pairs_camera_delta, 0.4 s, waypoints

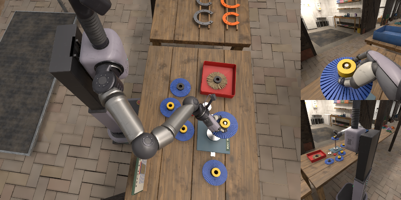R 340 113 903, 78 8 62, 21 90 -38, 27, tips 14 12 104, 12 65 105, 6 37 53, -9 36 46. Base. Camera 1141, -8 -37 -92

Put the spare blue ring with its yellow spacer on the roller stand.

position x=+10 y=+48 z=+120 rotation rx=+0.0 ry=-0.1 rz=+0.0 grip=-15 thumb thumb_x=+0 thumb_y=+16 thumb_z=-2 index index_x=+2 index_y=-16 index_z=-3 middle middle_x=+0 middle_y=+0 middle_z=+0 ring ring_x=+0 ring_y=+0 ring_z=+0 | base forward=+0 left=+0 turn_left=+0.0
